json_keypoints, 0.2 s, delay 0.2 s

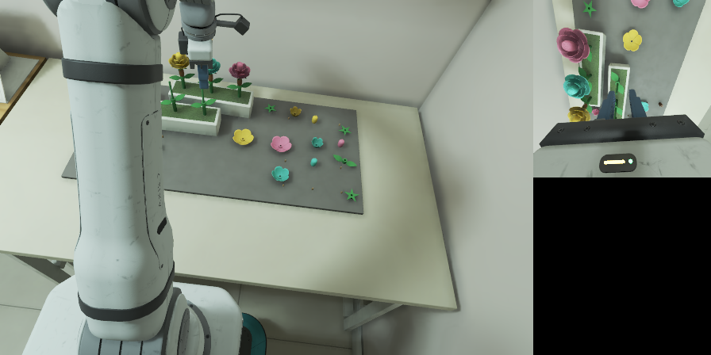R 618 30 194, 0 1 -100, -98 -18 0, 25. Base. Camera 13 -130 738, 54 -2 -84, 9 -99 8
{"arm": {"points": [617.6, 29.3, 314.0, 639.7, 34.5, 194.1, 595.8, 26.3, 193.9]}, "base": [0.0, 0.0, 0.000]}

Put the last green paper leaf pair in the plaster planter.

{"arm": {"points": [604.6, -76.9, 297.0, 626.4, -75.5, 177.0, 581.8, -77.0, 177.1]}, "base": [0.1, 0.0, 0.000]}
